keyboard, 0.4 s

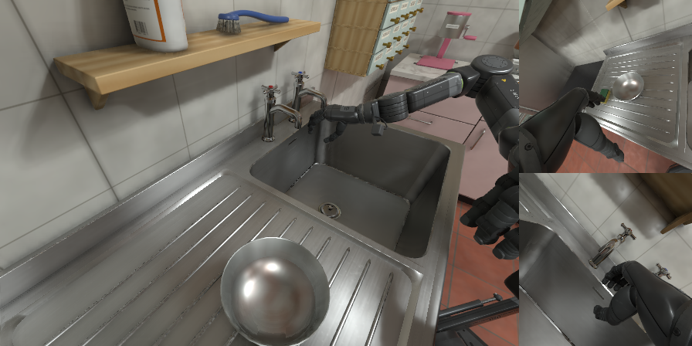R 207 403 681, -37 89 26, -85 -44 29, 44, tips 15 17 124, 21 76 125, 4 77 125, -13 77 122, -27 79 109. L 257 163 139, 0 100 0, 99 0 13, 96, tips 15 12 123, 21 -106 124, 4 -106 125, -13 -107 122, -28 -104 102. Camera 1347, 1 65 76, 100 -2 0

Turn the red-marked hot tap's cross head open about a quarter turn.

R> a41 r83 w6 i3 q4 j11 x1
